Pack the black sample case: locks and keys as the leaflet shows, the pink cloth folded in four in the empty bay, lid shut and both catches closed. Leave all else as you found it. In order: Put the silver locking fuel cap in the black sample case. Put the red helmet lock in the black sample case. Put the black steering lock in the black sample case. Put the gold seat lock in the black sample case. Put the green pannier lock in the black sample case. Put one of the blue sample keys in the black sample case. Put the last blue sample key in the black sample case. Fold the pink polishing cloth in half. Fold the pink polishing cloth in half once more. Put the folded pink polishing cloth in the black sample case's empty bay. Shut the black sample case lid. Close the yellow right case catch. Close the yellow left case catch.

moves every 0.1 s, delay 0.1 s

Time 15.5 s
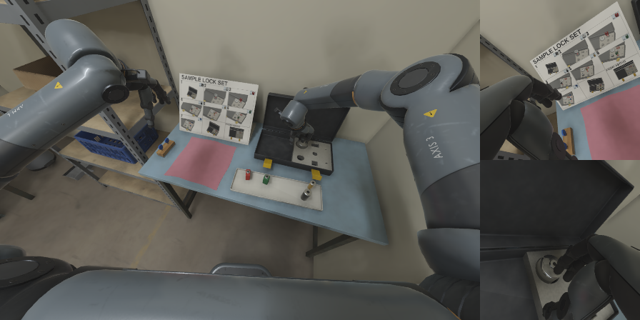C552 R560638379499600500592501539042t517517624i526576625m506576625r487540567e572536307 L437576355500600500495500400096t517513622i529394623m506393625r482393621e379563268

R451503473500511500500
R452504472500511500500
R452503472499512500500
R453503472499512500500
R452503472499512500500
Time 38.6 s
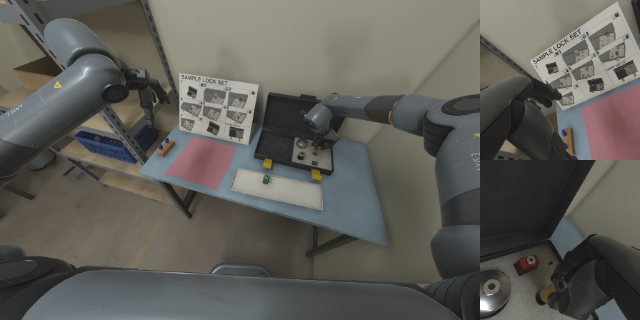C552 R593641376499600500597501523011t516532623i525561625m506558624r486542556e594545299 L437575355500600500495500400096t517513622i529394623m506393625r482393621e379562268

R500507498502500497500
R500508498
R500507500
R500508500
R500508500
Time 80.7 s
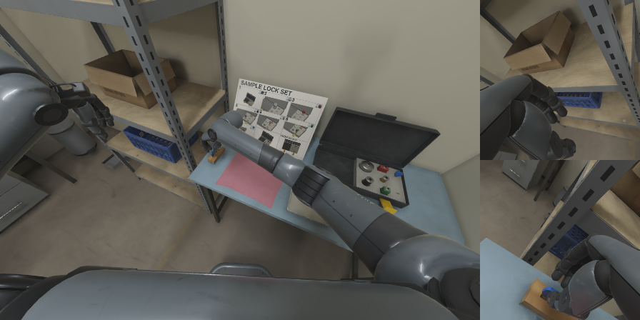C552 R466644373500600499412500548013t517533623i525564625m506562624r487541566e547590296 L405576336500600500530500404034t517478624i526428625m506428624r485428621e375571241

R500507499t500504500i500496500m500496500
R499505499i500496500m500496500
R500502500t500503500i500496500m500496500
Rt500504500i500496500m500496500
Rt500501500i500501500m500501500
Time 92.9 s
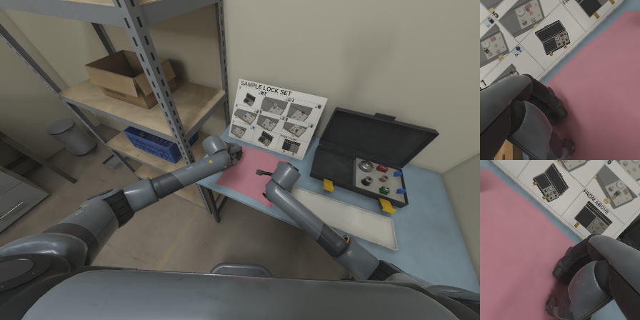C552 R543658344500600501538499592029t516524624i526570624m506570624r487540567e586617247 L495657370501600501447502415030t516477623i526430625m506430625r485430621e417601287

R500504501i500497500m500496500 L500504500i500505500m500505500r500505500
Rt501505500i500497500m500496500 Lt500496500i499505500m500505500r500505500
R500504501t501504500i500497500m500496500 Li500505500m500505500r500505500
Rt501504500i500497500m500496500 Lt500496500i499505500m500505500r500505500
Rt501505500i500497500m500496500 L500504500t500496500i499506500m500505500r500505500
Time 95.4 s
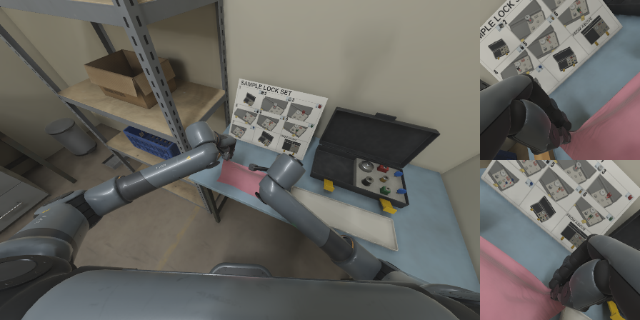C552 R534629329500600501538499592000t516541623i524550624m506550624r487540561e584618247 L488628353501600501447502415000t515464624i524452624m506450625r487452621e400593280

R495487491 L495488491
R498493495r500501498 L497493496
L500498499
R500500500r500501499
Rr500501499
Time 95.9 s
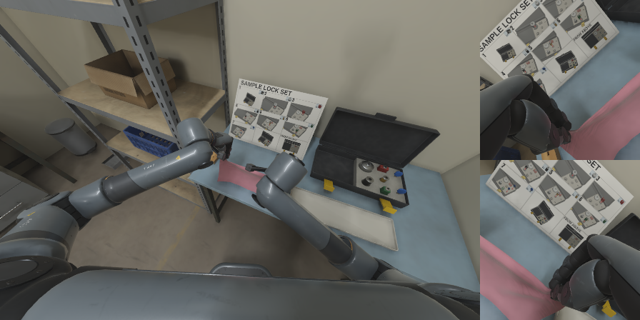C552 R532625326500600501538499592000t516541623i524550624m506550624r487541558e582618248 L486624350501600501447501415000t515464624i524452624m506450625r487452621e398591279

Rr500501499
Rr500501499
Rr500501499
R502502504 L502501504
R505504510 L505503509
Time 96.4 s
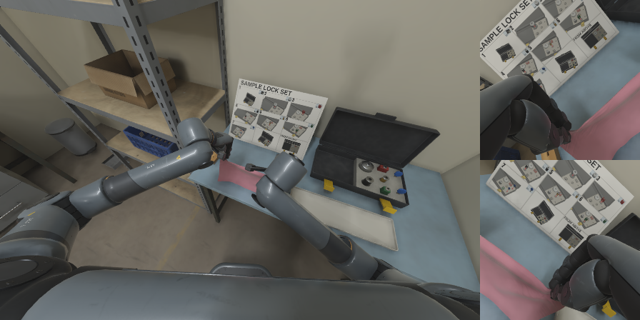C552 R532625326500600501538499592000t516541623i524550624m506550624r486543556e582618248 L487624350501600501447501415000t515464624i524452624m506450625r487452621e399591280

R509507516 L508507516
R511509521 L511509522
R514512526 L513511526
R516514530 L515514529
R516518530 L515518530
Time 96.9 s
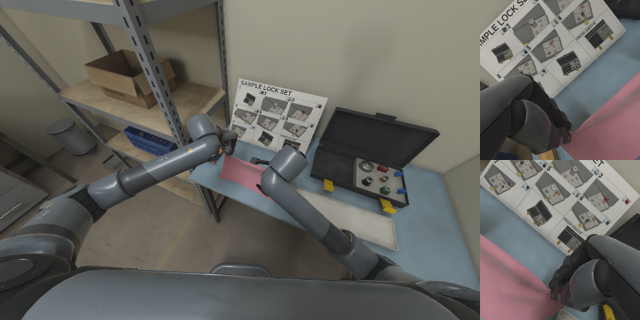C552 R538630337500600500538500592000t516541623i524550624m506550624r486543556e584617251 L492629361501600500447501415000t515464624i524451624m506450625r487452621e408593287

R515521529e506495508 L515522530
R515523528e506495508 L514524528
R515524528 L514524528
R514526526 L513525527
R513527525 L512526526
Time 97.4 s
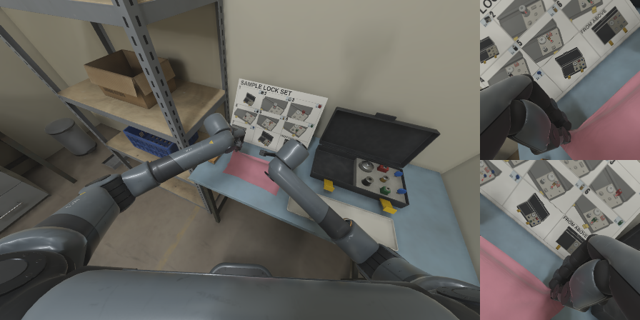C552 R547643354500600500538500592000t516541623i524550624m506550624r486543556e585615256 L501643378501600500447501415000t515464624i524451624m506450625r487452621e423594295

R511526523 L511526523
R510524520 L509523520
R508519515t505525488i499490495m500490493r500500501 L507519515t505471487i499514493m500507495r500497500
R506515511t502507496i500503499m500503498r500499505 L506515511t503489495i500497500m500495499r499492500
R503509507t501489500i501515501m500515500r500498507 L503508507t502506499i501485501m500486500r498483500
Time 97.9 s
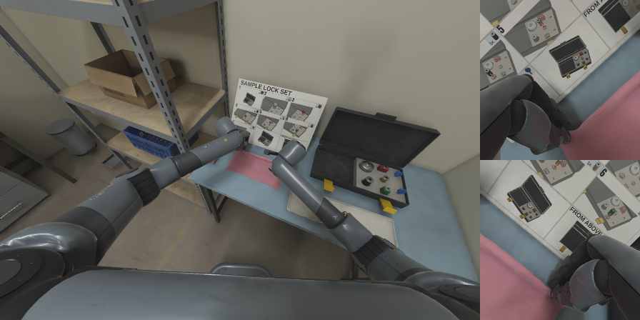C552 R552655364500600500538500592000t516542623i524552624m506552624r487542558e584614260 L506654388501600500447501415000t516463624i524449625m506448625r487449621e436594299

Rt501484501i502517501m500517501r500499506 L501503503t501512500i502482500m500483500r499486500
Rt500481501i501515500m500515501r500499505 Lt500516501i502483499m500486500r499492499
Rt500491501i501506500m500506501r500499504 Lt500509501i501492500m500493500r499494500
Rm500501500 Lt500503500i500498500m500498500
R500498500t500497500i500502500m500502500 L500498500t500503500i500498500m500498500r499494500
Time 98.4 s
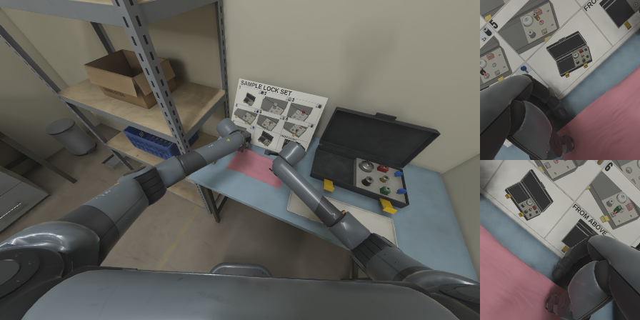C552 R552656365500600501538499592028t517525624i526569624m506569625r487540566e584614260 L506655389501600501447501415028t517475623i526431625m506431625r486434621e437594299

R501493502t500497500i500503500m500503500 L501493502t500503500i500497500m500497500r500495500
R501487505500499500500 L502487504m500497500
R501482506500498500500m500502500 L501481504
R498482505500495500500i500501500 L495477501501501499500t500501500r500499500e486492503
R492487501500490500500 L482476494502502499500
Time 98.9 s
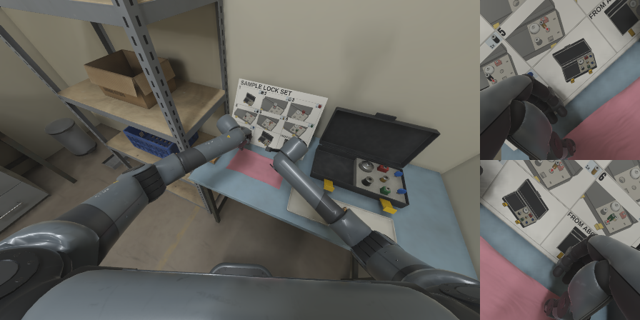C552 R552649367500600501534499594033t517522624i526572624m506572625r487540567e584612263 L506647390501600502446502416034t517478623i526428625m506428625r485428621e434591300

R486491498500485500500e510495502 L472478488503502498500
R483493496500482500500e511494501 L469480486503502498500
R483493496500481500500 L471482486503502498500
R484494496500482500500 L478487489502502499500
R483496497500482501500 L486492493501501499500
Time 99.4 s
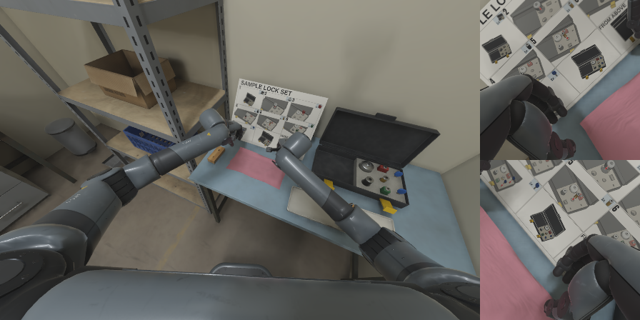C552 R544645366500600501503499600034t517522624i526572624m506572625r487540567e590609263 L492637384505600507443509418034t517478623i526428625m506428625r485428621e416591294

R484497498500481501500 L494496497
R486499498500481500500 L498499500
R487501499499481500500
R487503500499481501500
R487503500500481501500
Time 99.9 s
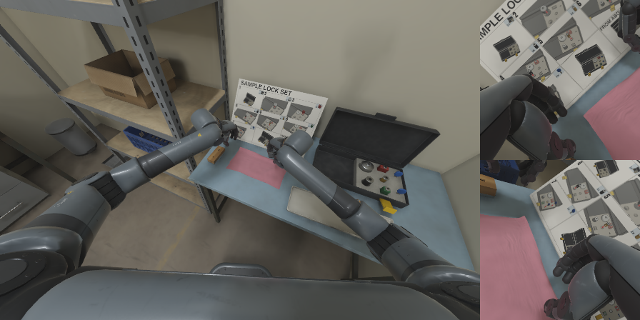C552 R536645365499600500470500596034t517522624i526572624m506572625r487540567e593606266 L490636383505600508443509418034t517478623i526428625m506428625r485428621e413591292

R488503500500482500500
R488503500500482500500
R487503500500481501500
R487503500500481501500
R488503500500482500500
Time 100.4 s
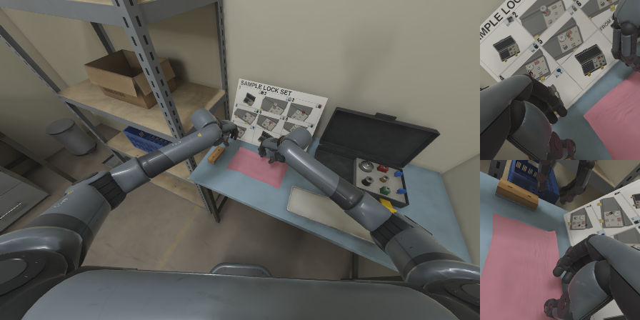C552 R529647365499600500439499579034t517522624i526572624m506572625r487540567e594601272 L490636383505600507443509418034t517478623i526428625m506428625r485428621e414591292

R487503499500482500500
R488503500500482500500
R489502500500484501500
R491502500500487501500
R494502500500491500500
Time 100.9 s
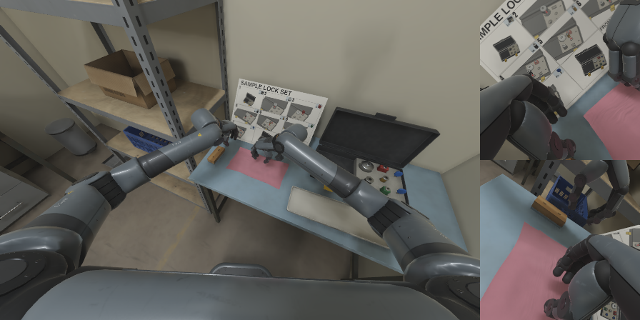C552 R523648365498600500417498555034t517522624i526572624m506572625r487540567e592597278 L490636383505600508443509418034t517478623i526428625m506428625r485428621e414591292

R496501499500494500500
R498500500500497500500
hold
hold
R500509496
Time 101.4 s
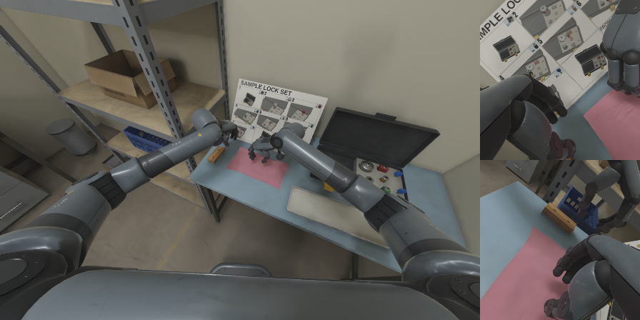C552 R521649365498600500412499548034t517522624i526572624m506572625r487540567e591597279 L490636383505600507443509418034t517478623i526428625m506428625r485428621e414591293

R499517494
R499518495
R499514498
R500512500
R500509500
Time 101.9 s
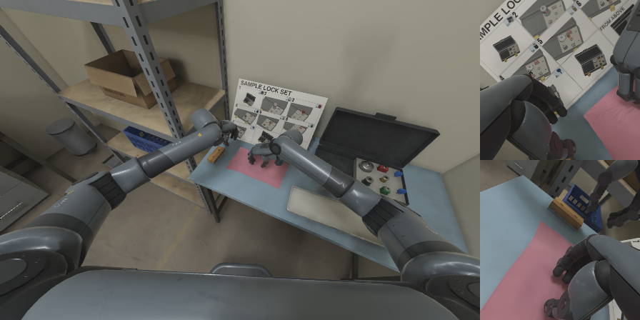C552 R521656363498600500413499548034t517522624i526572624m506572625r487540567e590599278 L490636383505600507443509418034t517478623i526428625m506428625r485428621e414591293

R500506500
R500505499
R501506500
hold
hold
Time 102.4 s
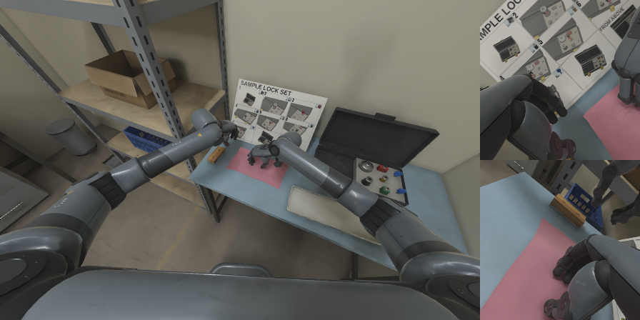C552 R521658364499600500413499549034t517521624i526572624m506572624r487540567e590599278 L490636384505600508443509418034t517478623i526428625m506428625r485428621e414591293

hold
R500505499t500505500i500496500m500495500
hold
Ri500496500m500495500
Rt500505500i500496500m500495500
Rt500505500i500496500m500495500
Rt500505500i500496500m500495500
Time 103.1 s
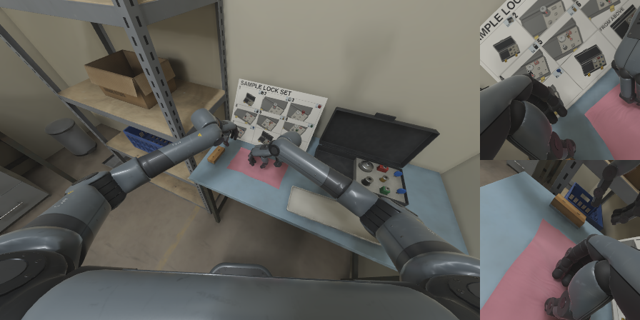C552 R521657364499600500413499549024t517525624i525566624m506565625r487540567e590599278 L490636384505600508443509418034t517478623i526428625m506428625r485428621e414591293

Rt500506500i500496500m500495500
Rt500506500i500495500m500495500
Rt500507500i500495500m500495500
Rt501501499i500495500m500495500
Ri499495500m500495500
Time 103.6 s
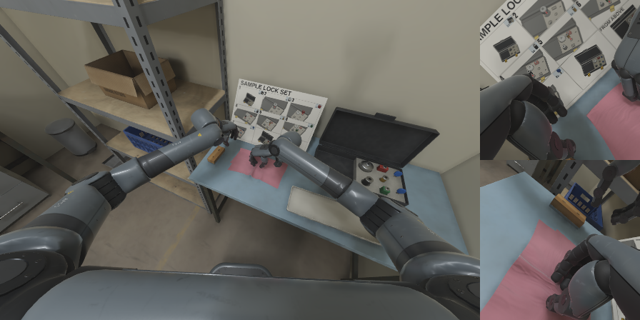C552 R521657364499600500413499549014t516528624i525560625m506557625r487540567e590599278 L490636384505600508443509418034t517478623i526428625m506428625r485428621e414591293

Ri499494500m500495500
R501505499i499493500m500494500
Ri499493500m500494500
Ri499492499m500495500
Rt501507499m500497498
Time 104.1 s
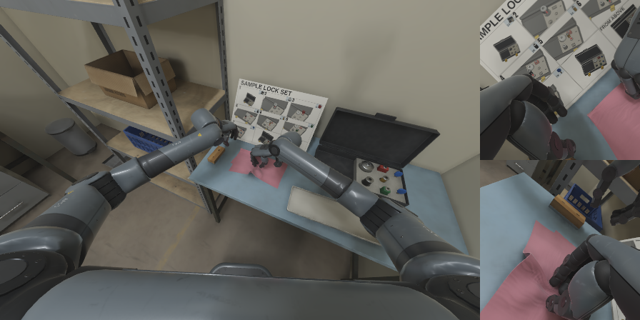C552 R521657364498600501413498549007t517527623i524552626m506549625r487540567e590600278 L490636384505600508443509418034t517478623i526428625m506428625r485428621e414591293

Rt502519495i499489496m500492495r500500498
Rt503530489i499486493m500488492r500500497
Rt504530488i499485493m500487492
Rr500500497
Ri499484493m500486492r500500497
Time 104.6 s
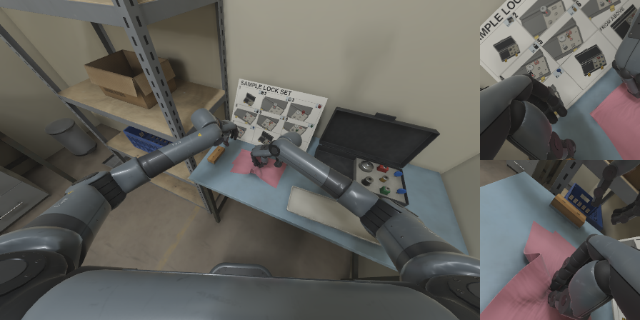C552 R521658363498600500413498549000t517533623i524549624m506547623r487540564e590600278 L490636384505600508443509418034t517478623i526428625m506428625r485428621e414591293

Rt504530487i499483492r500500497
Rt504531487i499482492r500500497
Rr500500497
Rt504532486
Rr500501498
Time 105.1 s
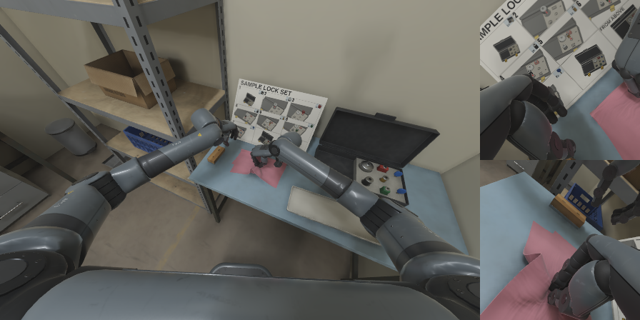C552 R521658363498600500413498549000t516538622i523545623m506541621r487540559e590600278 L490636384505600508443509418034t517478623i526428625m506428625r485428621e414591293

hold
Rr500501499
Rr500501499
Rr500501499
Rr500501499
hold
R500501500r500501500
R500497500
R500489500
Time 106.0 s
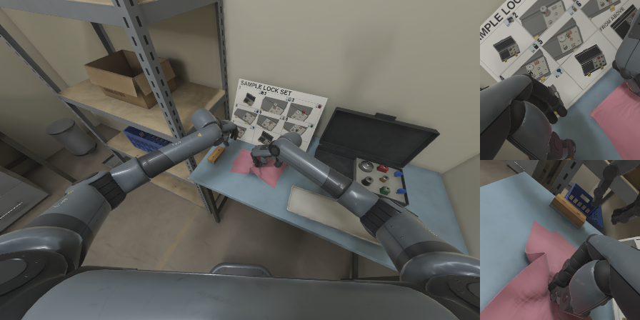C552 R521658363498600500413499549000t516538622i523546623m506541621r486543556e590599278 L490636383505600508443509418034t517478623i526428625m506428625r485428621e414591293

R500480500
R501473500
R500467500
R499463500
R500462500m500492495
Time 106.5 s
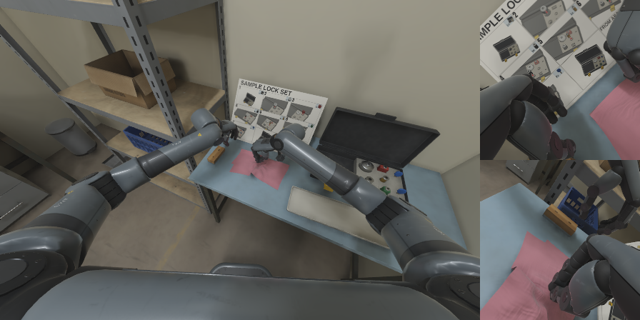C552 R521644363498600500413498549000t516539622i523546623m506541621r486543557e593595279 L490636383505600507443509418034t517478623i526428625m506428625r485428621e414591293

R500462500i499489493m500496495
R500462500
R499466500t503523489i499490494m500498496r500500499
R500473500t502514494i499493496m500500499r500501498
R500482500t501505498i500496499m500503502r500501498
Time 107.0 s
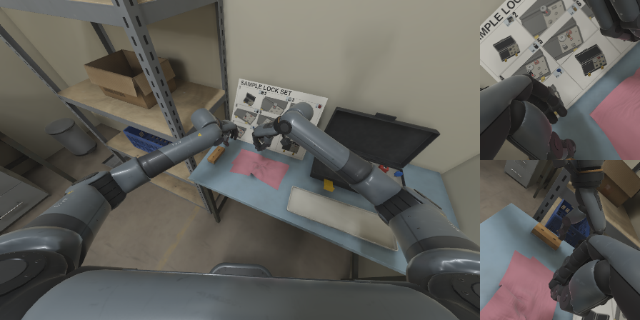C552 R521623363499600500413499549000t517542621i524550624m506544620r486543556e596590282 L490636383505600507443509418034t517478623i526428625m506428625r485428621e414591293

R500492500t500497500i500501500m500506503r500501498
Rt499495501i500501500m500506503r500500501
Ri500501500r500499503
Rr500498504
R504500500t501511496i499494498m500495498r500498504
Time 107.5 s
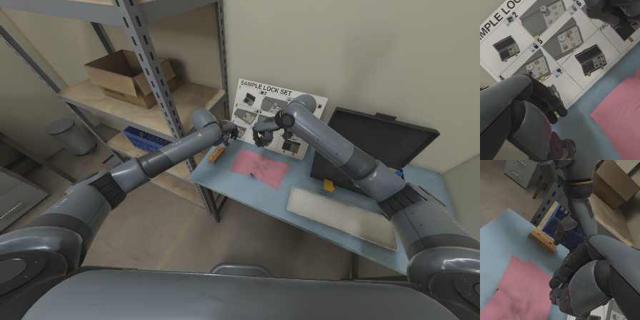C552 R521621363498600500413499549000t516537622i524552624m506551624r486543557e596589282 L490636383505600507443509418034t517478623i526428625m506428625r485428621e414591292

R511499500500499500500t500499501i500501501m500501501r500498509
R519498500t500498502i500502501
R526497500500498500500t500498502
R531497501t500501501r500500502
R536497501499498499500t500503500
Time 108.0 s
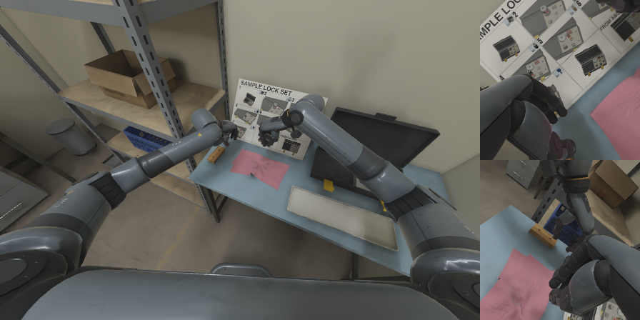C552 R530620363498600500411498546000t516537623i524552625m506551625r487540566e601587279 L490636383505600507443509418034t517478623i526428625m506428625r485428621e414591292

R538496501499498499500t500504500i500499500
R538496501500498500500t501504501
R539497502500498500500t502511496i499493497m500494497r500500499
R538499503500498499500t504523490i499487494m500488494r500500497e512489494
R537502504t502517493i499490496m500492496
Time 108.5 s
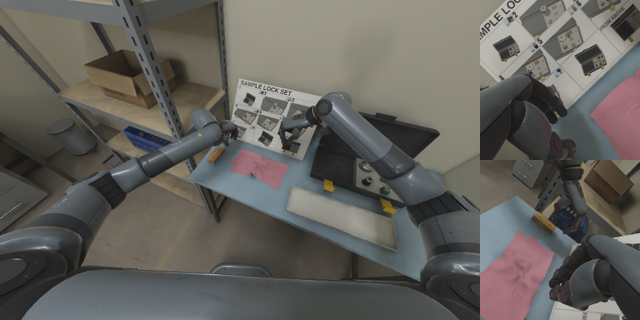C552 R551618364499600500410499543000t516542623i524551625m506550624r487540566e608583274 L490636383505600507443509418034t517478623i526428625m506428625r485428621e414591293

R537505506499499500500t502516493m500493496r500500497
R537508507t501508496i500495498m500497498r500500497
R537509507500500500500t500500499i500499499m500501500r500500497
R537509506r500500497
R537510505i500499500r500501498
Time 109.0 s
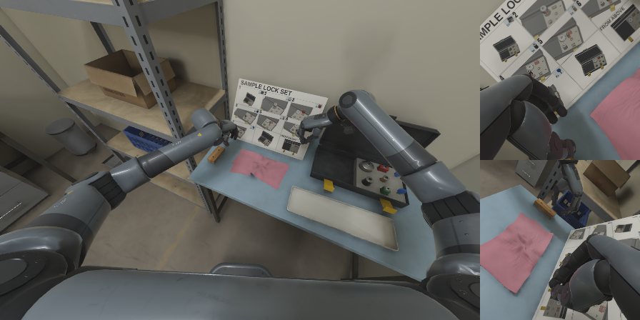C552 R574623368499600500409499542000t516541622i524552624m506550624r487540561e610580273 L490636383505600507443509418034t517478623i526428625m506428625r485428621e414591292

R536511502i500499500
R536512499r500501500
R536514496r500500501
R535515494
R533515491r500500501
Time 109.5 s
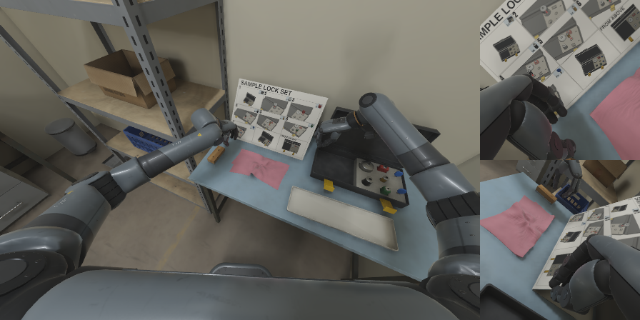C552 R594630367499600500409499542000t516541622i524552625m506550624r487541560e611580272 L490636383505600507443509418034t517478623i526428625m506428625r485428621e414591292

R532516488i500498499
R531518486
R531518486
R531518486
R530520486
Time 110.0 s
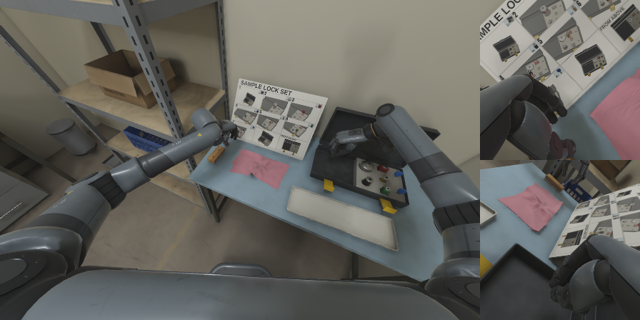C552 R609638361499600500409499542000t516541622i524552624m506550624r487541561e613581268 L490636383505600507443509418034t517478623i526428625m506428625r485428621e414591293

R527520487
R524519488
R520517490m500499500
R515515493
R509512496t500501500i500499500m500501500r500500501
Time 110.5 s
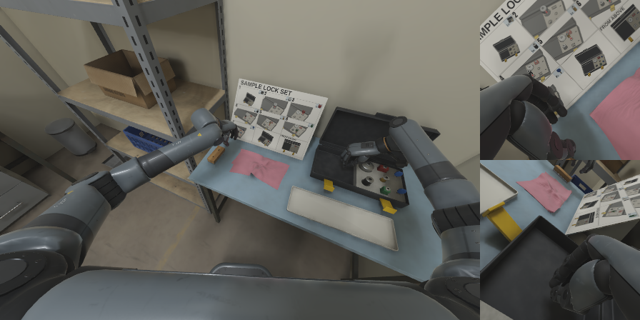C552 R622649354499600500409499542000t516541622i524552624m506550624r487541561e612582269 L490636383505600508443509418034t517478623i526428625m506428625r485428621e413591293

R505508498t500493501i501507501m500509501r500499503
R502504499t500486501i501513501m500513501r500499505
Rt500484501i501516501m500518501r500499505
Ri501513500m500513500
Rt501495500i501507499
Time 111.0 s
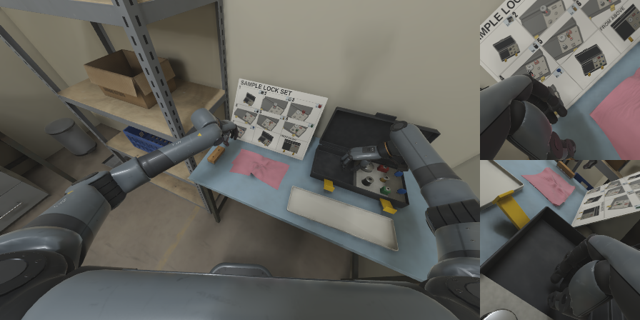C552 R624652354499600500409499542026t516525624i525567626m506567625r487540567e611583270 L490636383505600507443509418034t517478623i526428625m506428625r485428621e414591293

Rt501498500
hold
R500496500
R500490500
R500482500
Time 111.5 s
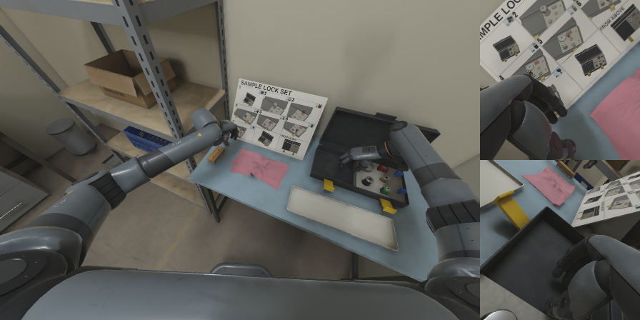C552 R624651353499600500409499542030t517524624i526570625m506570625r487540567e612582269 L490636383505600507443509418034t517478623i526428625m506428625r485428621e414591292

R500474500e510489492
R501468500500501500500t500495500i500505500m500505500
R502465499501504501500t500489500i501510500m500511500
R505468499503508501500t500485500i501515500m500515500
R509474499504512502500t500487500i501513500m500513500
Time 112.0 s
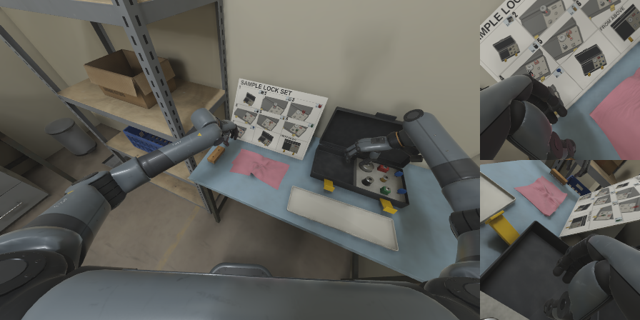C552 R626634353499600502412498548049t517514624i527580625m506580625r487540567e618577262 L490636383505600507443509418034t517478623i526428625m506428625r485428621e414591292

R511479499505515502500
R511483499506517502500m500503500
R512484499506518503500
R512484499506518503500
R512484500506518502500
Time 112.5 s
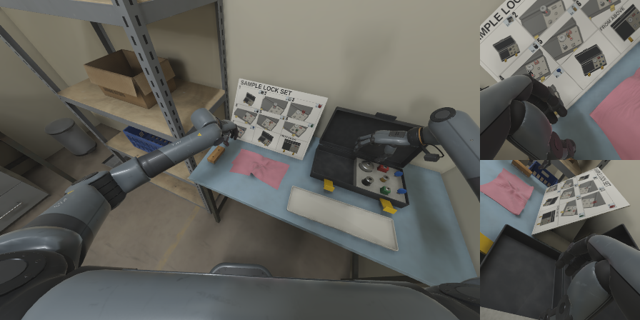C552 R631624353497599512430490570065t517506624i527588625m506587625r487540567e624574249 L490636383505600507443509418034t517478623i526428625m506428625r485428621e413591293

R511484500506518502500
R511484499506517502500e506488476
R512484499506517502500
R512484499506518502500
R512485499506518502500
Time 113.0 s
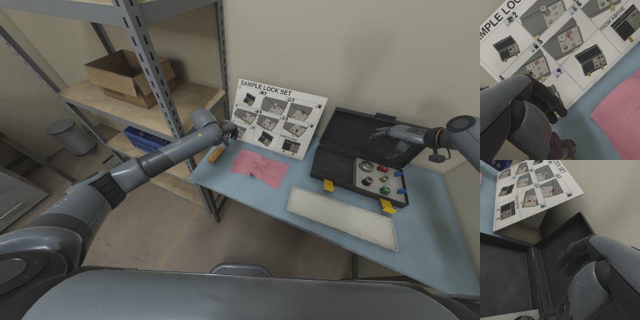C552 R639615354500597524461478589065t517506624i527588625m506587625r487540567e627568236 L490636383505600507443509418034t517478623i526428625m506428625r485428621e414591293

R512485499506517502500
R512485499506518502500
R511484500506518502500
R512484502506518502500
R514484507506518502500
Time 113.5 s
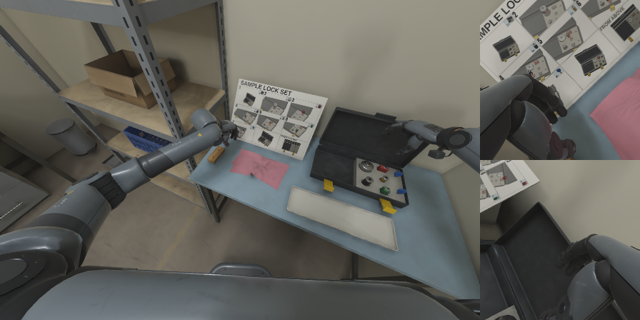C552 R645607354505594533490468594065t517506624i527588625m506587625r487540567e628561228 L490636383505600507443509418034t517478623i526428625m506428625r485428621e414591293

R517485513506518502500
R521485520506518502500
R524484526506518502500
R522486527506517502500
R519488524505515501500
